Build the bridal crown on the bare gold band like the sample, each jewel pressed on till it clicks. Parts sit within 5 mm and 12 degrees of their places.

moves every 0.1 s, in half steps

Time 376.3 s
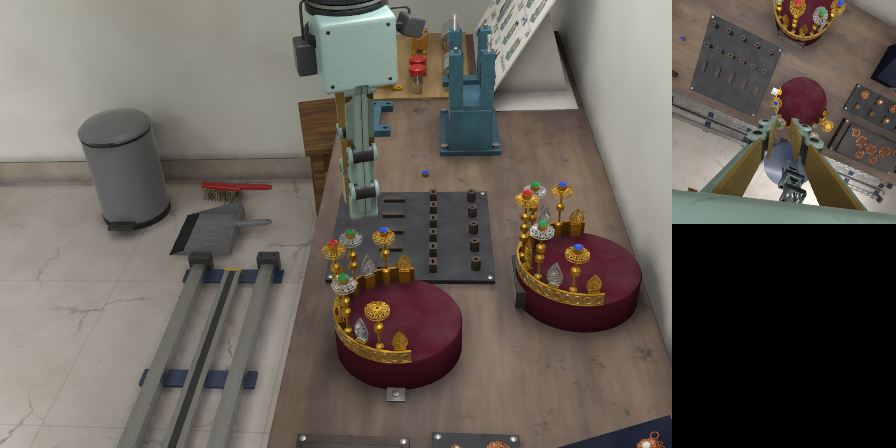C535 R500625455500600499517499401025e449436429

R533514612502512499500
R535520611503514498500
R535524611503514498500
R532526610504514500500
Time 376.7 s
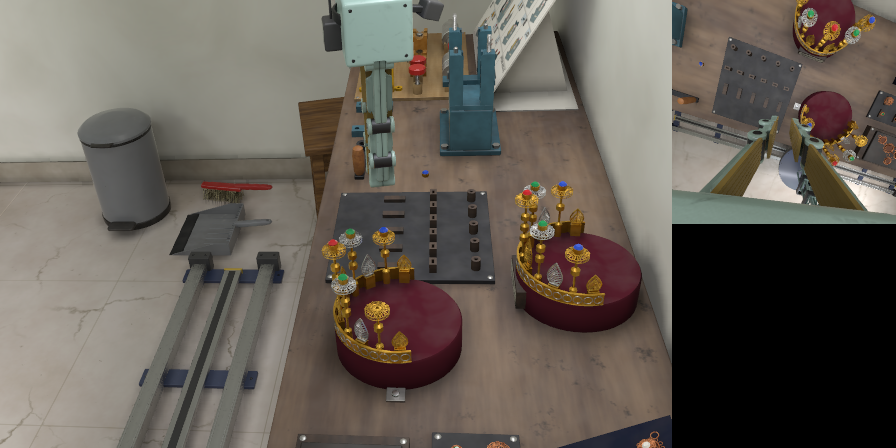C535 R507629479500600498507498400025e453444444

R534528609506514499500
R535532607505514497500
R533536608503514498500
R533538608503514498500
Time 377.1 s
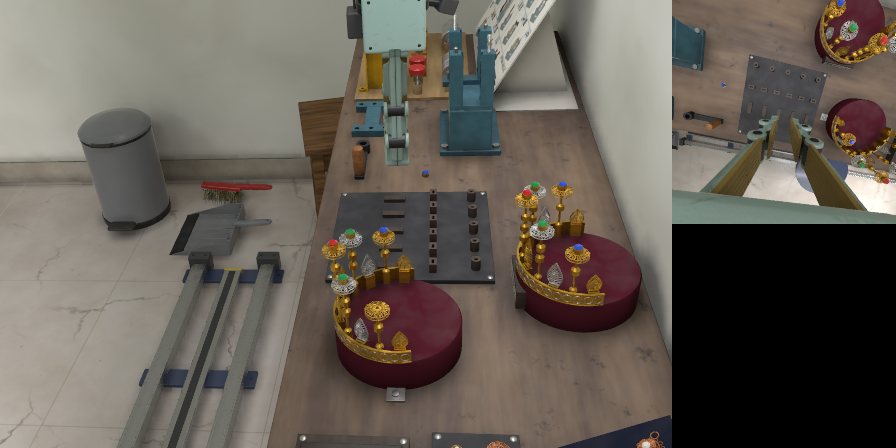C535 R514635502499600498496498400025e457456458

R534542605505514497500
R532544606505512497500
R534548605505512497500
R532552601504512495500
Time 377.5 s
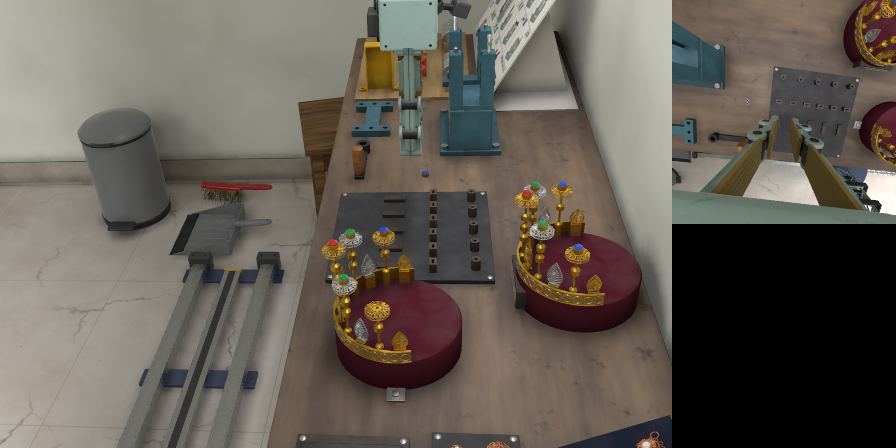C535 R521645524499600498487498401025e461471472

R530554598504510495500
R529560592505508497500
R527566581505508497500
R521562562
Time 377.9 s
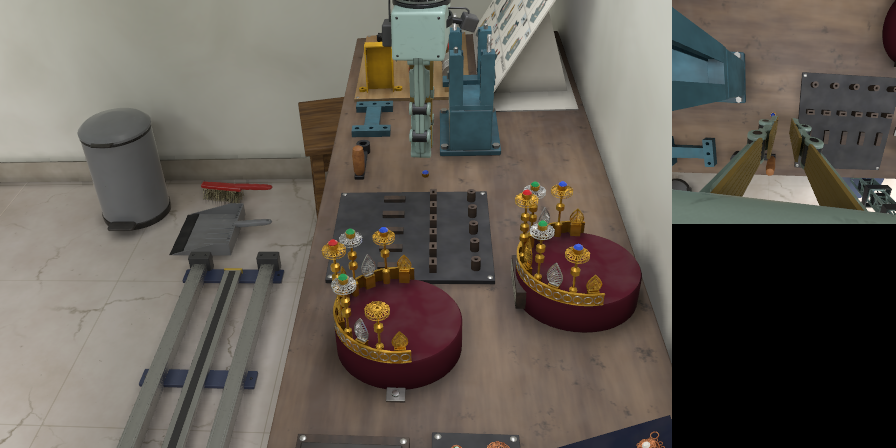C535 R527657542499600498480498402025e465489484

R513554543
R510542522
R505528509
R502512503
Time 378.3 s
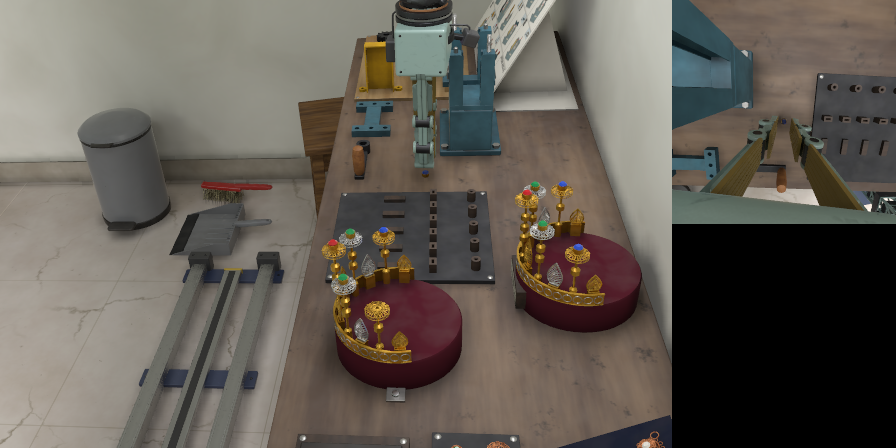C535 R528665547500600499480499402025e467499489

R500504500
hold
hold
R502514499
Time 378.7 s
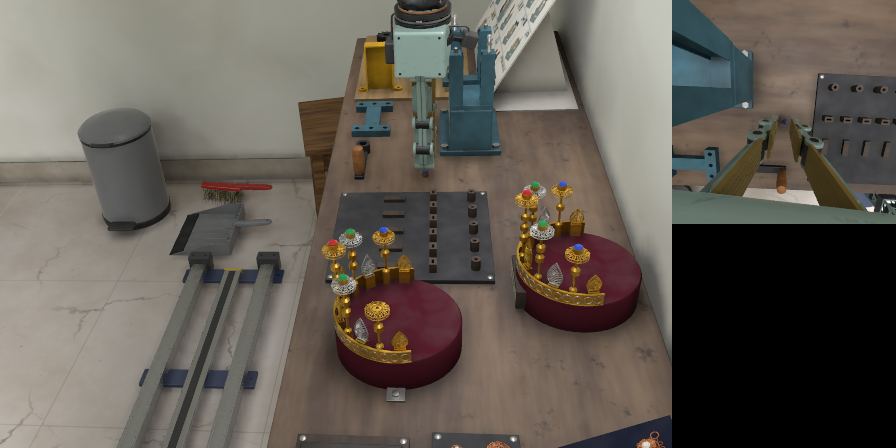C535 R528665547500600500480500402025e467498489

R501526497
R499530498
R500524500
R500518500
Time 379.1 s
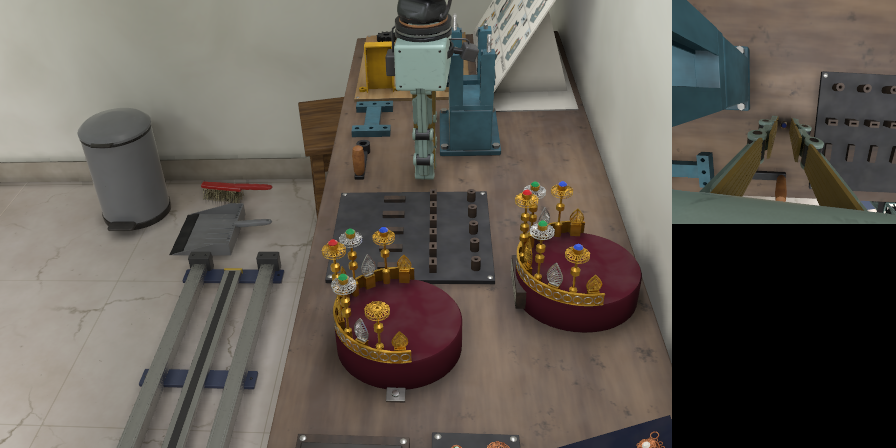C535 R528671546500600500480500402025e468502490

R500514500
R500506500
R500504500500500500490
R500502500500500500490
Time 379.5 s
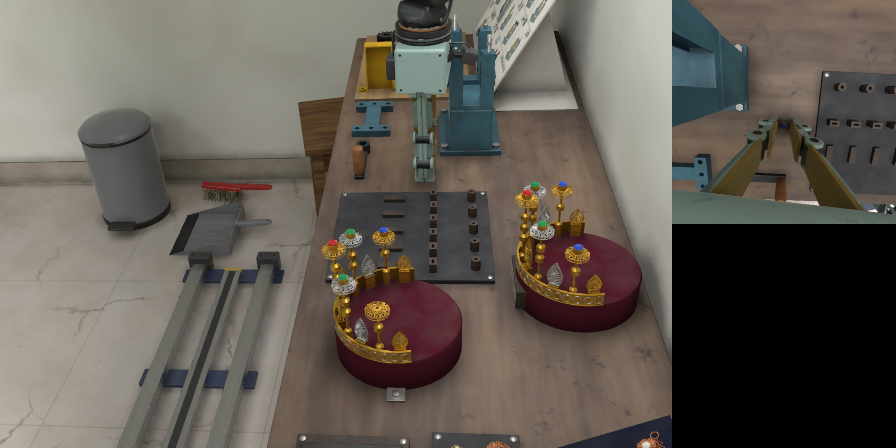C535 R528672546500600500480500402025e468503490

R500502500500500500490
R500502500500500500480
hold
hold
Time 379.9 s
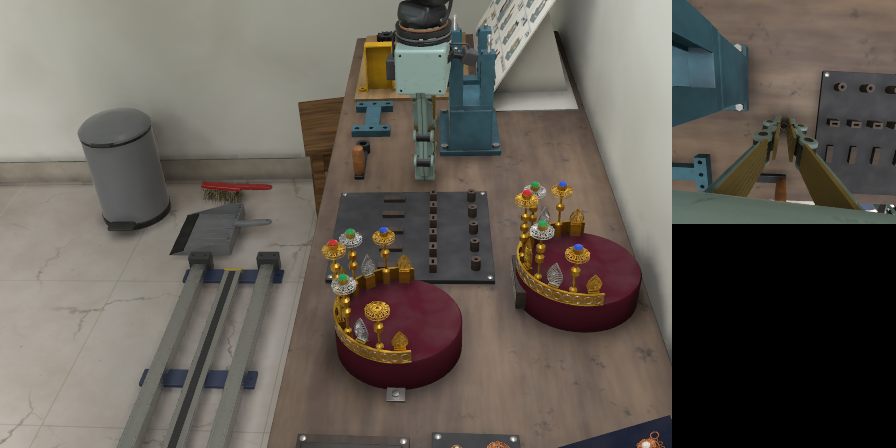C535 R528672546500600500480500402012e469503490

R500498500
R500486500
R500468496
R494444473
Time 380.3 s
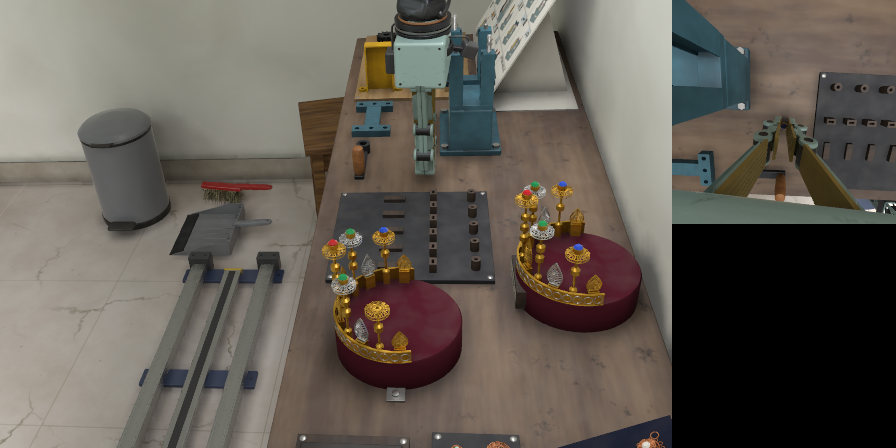C535 R528668545500600500480500402012e468500489

R489430449
R486428425
R482440411
R480450403
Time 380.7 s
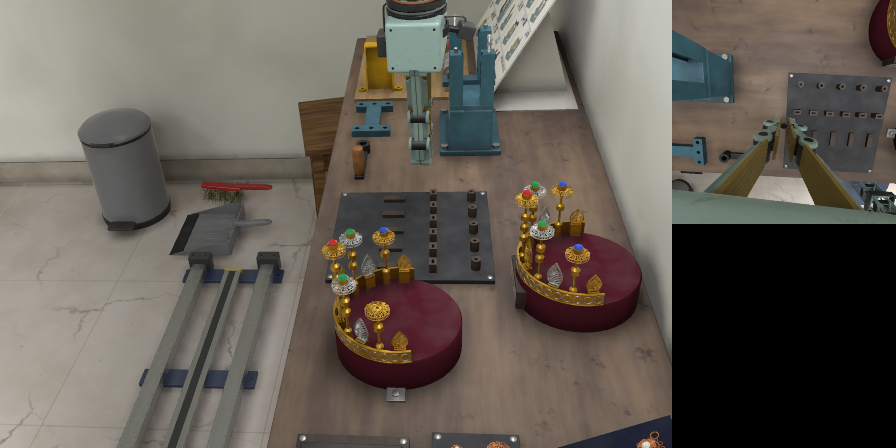C535 R525654529502600502481502402012e465482479

R478454400
R477460398
R479464397
R478466395
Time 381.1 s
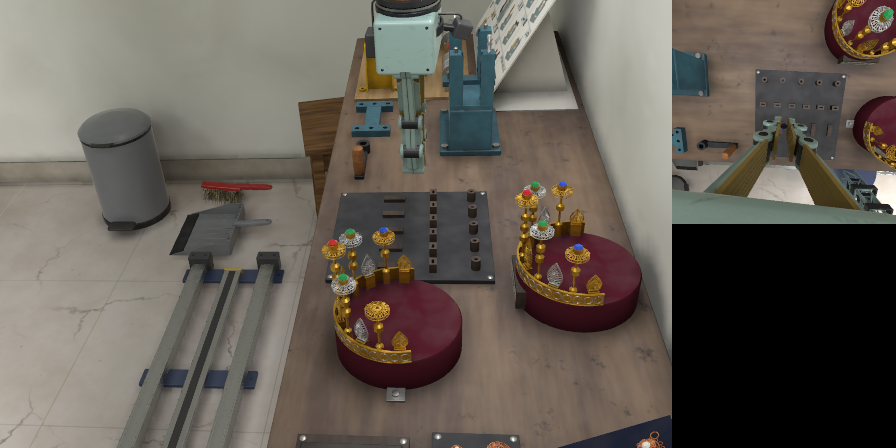C535 R520645507501600502480502402012e463467466

R479468394
R478470395
R477472394
R479474393
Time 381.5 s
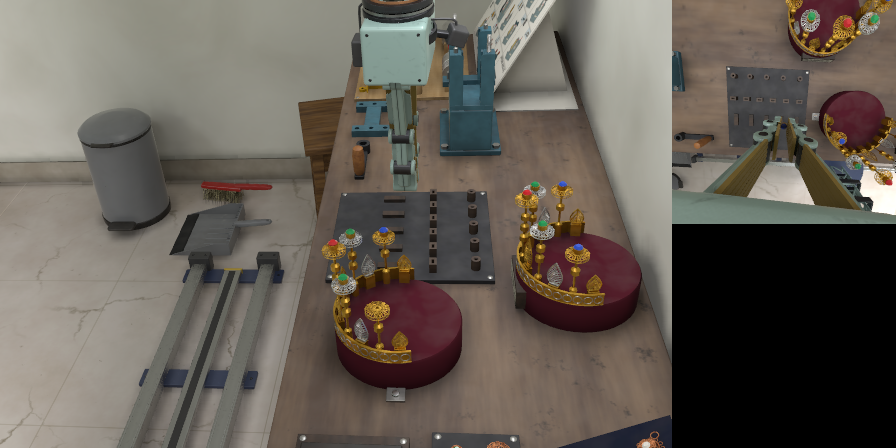C535 R515639485501600502480502402012e461456452

R479478393
R479480393
R477482394
R477484394
